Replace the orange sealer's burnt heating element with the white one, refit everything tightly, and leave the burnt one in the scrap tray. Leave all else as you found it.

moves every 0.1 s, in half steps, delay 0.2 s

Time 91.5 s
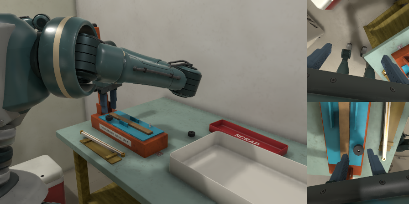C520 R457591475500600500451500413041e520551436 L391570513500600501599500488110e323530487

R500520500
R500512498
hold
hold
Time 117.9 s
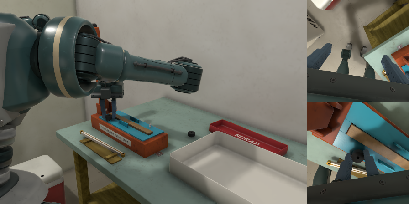C520 R457597475500600499600500505026e521548436 L391570513500600501599500488110e323530487

R502502498500404502500
R502502498500426502500
R502502498500464500500
hold
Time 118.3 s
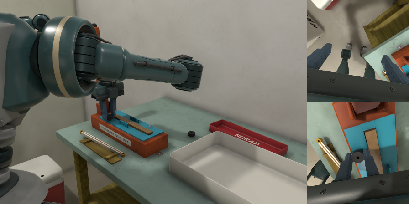C520 R457597475500600500573500568026e522547436 L391570513500600501599500488110e323530487

hold
R502502498498502500510
R502502498500502500507
hold
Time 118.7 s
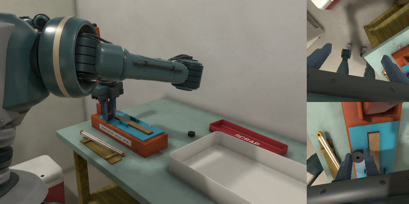C520 R457597475499600500566501575026e522546436 L391570513500600501599500488110e323530487

R500500500500500500500
R500500500498506500500
R500500500498540500500
R500500500500576500500
